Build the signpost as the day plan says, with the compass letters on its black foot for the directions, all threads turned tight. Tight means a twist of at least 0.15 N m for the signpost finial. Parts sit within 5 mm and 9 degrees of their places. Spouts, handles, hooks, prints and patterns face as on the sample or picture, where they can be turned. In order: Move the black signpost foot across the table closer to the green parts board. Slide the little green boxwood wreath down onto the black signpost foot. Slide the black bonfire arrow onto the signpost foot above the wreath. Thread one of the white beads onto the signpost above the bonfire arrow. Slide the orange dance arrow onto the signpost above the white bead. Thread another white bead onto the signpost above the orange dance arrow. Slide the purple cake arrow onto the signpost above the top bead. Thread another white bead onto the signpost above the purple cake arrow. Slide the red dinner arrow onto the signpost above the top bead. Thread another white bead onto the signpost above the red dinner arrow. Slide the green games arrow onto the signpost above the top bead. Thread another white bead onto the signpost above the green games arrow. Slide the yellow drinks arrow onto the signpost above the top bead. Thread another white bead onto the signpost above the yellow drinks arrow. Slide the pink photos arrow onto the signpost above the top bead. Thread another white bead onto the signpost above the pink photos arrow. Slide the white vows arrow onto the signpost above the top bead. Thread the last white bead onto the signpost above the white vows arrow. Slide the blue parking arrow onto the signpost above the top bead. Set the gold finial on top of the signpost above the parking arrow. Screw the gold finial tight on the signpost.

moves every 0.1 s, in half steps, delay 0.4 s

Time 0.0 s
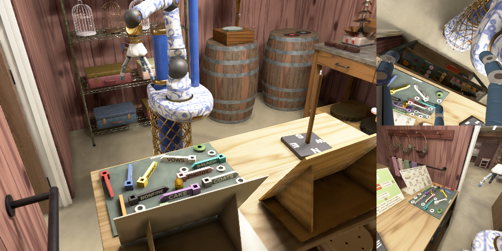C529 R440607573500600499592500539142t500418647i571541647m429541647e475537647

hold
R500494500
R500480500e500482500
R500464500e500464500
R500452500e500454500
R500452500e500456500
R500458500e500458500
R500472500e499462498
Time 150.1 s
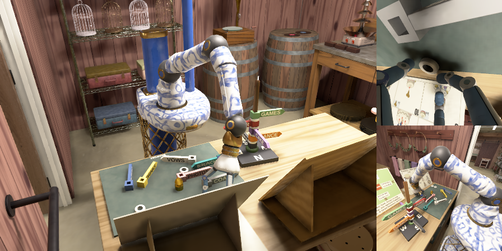C529 R523677441477587456593505463051t500444647i503502643m465521647e524570529

Rt500513500
Rt500514499
Rt500515499i502501502
Rt500515498i501500501
Rt500515497i502500501
Rt500514497
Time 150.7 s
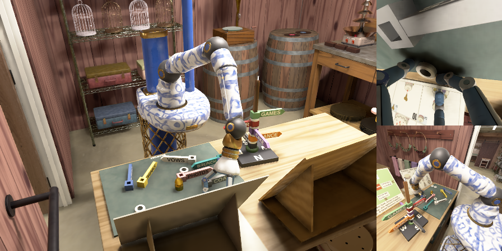C529 R523678442477587456593505463047t500448647i502501642m465521647e524570529

Rt500513497i504496500
Rt500511499i503494500
Rt500509500i501493499
Rt500508500i499492498
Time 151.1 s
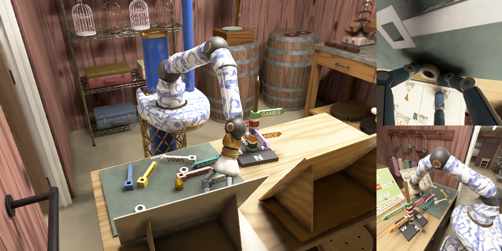C529 R523678442477587456593506463043t500458646i501504643m465521647e524570529

Rt500508501i498491498
Rt500509500
Ri497491497
Ri498493497
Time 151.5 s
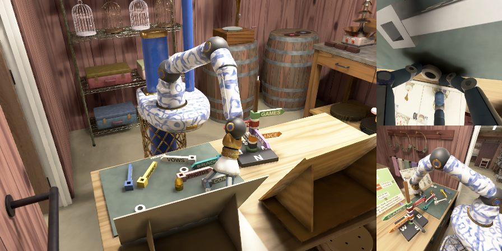C529 R523678442477587456593505463043t500459647i502506644m465521647e524570529

R499504498t500506499i498494497
R499502498499500498500
R499498498i498494497
R500494500
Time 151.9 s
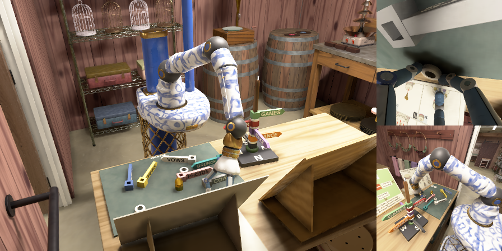C529 R523678442477587456593506463043t500459648i501505644m465521647e525570529

R500476500i498494497
R500452500
R501428504502516490500
R504408507504536476500
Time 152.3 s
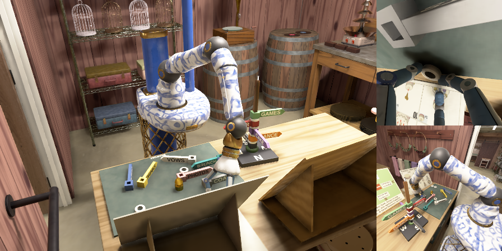C529 R523678442477587456593506463043t500459648i500506643m465521647e524570529

R507396512507554468500
R509394521508564465500i499495499
R514396527510568465500
R517398533512570467500
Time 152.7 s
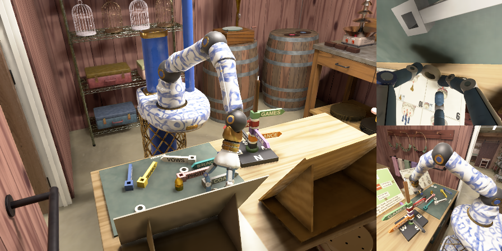C529 R523666442478588458590501456043t500459648i499506642m465521647e519561532

R521402537514570473500
R523402543515572474500e494480521
R525406546515574477500
R526410551518574480500
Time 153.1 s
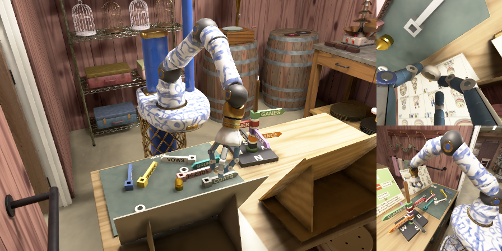C529 R526645447484595472561487422043t500459648i499506643m465521647e512551536

R529412557520576483500
R531416560521576488500
R531422563521574491500
R533426566523574494500
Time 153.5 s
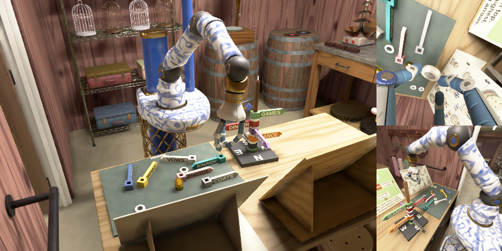C529 R530625456491599488512489401043t500459648i499506643m465521647e511547540

R536428572526574497500
R537434573527574498500
R540440576528574503500
R541446581528572506500
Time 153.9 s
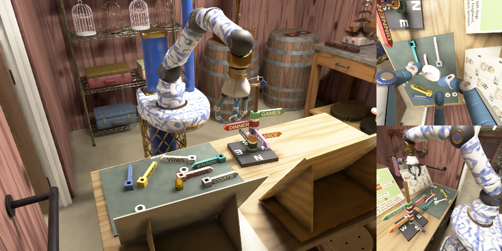C529 R537608470499600505460504409043t500459648i499506643m465521647e510544543

R543454584530572509500
R545460590533572512500
R545470590533568515500
R545478590534566516500
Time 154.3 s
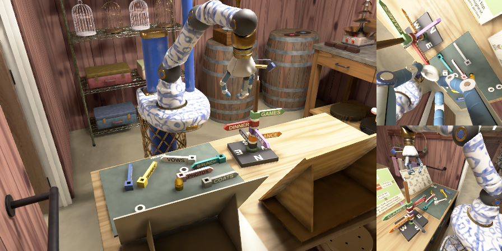C529 R544595485506597523420518443043t500459648i499506643m465521647e511542547

R539488579531556516500
R528496560524542514500
R518502534515526509500
R507500515
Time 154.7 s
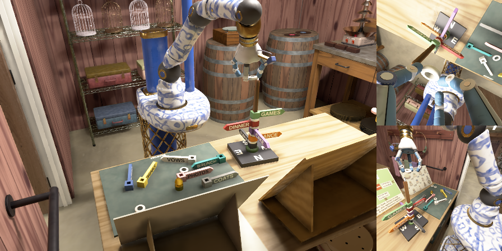C529 R554587504513591539402517493043t500459648i499506643m465521647e511539553

hold
hold
R502520496
R503538495
